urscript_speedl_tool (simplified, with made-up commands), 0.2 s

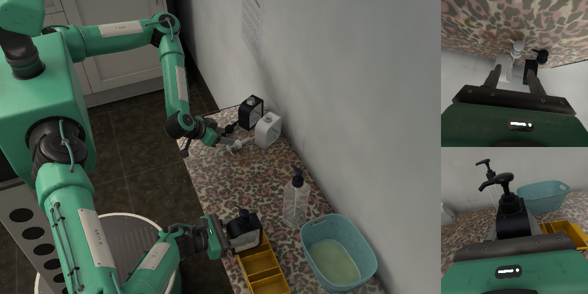R 10 1018 662, 93 21 31, 32 1 -95, 50. L -47 1066 1074, 66 64 38, -51 1 86, 58. Base. Camera 1882, -4 72 69, 100 6 0

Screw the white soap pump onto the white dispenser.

right: speedl(in_tool([0.000, 0.000, 0.000, 0.00, 0.00, 0.00]), a=5)
right: rq_move(163)
left: speedl(in_tool([0.000, 0.000, 0.000, 0.00, 0.00, 0.00]), a=5)
left: rq_move(120)
set_base([0.000, 0.000, 0.00])
